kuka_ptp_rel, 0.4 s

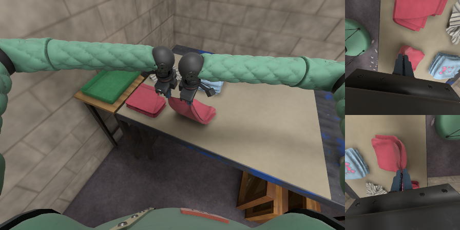R joints 78 40 -87 128 68 -96 22, 603 -80 1024, 17 -8 -98, -89 41 -19, 5. L joints 86 36 -96 121 73 -80 -27, 647 19 1023, 17 -8 -98, 89 -41 19, 3. Torso joints 769. Base. Head 0 52. Camera 141 0 1521, 61 0 -79, 0 -100 0

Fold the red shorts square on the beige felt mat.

R: PTP_REL {A1 -1.11, A2 -0.74, A3 -0.79, A4 1.27, A5 -1.40, A6 -0.18, A7 2.07}
R: GRIP(0.0)
L: PTP_REL {A1 -0.88, A2 1.04, A3 -0.59, A4 1.97, A5 -1.20, A6 0.13, A7 1.12}
L: GRIP(5.6)
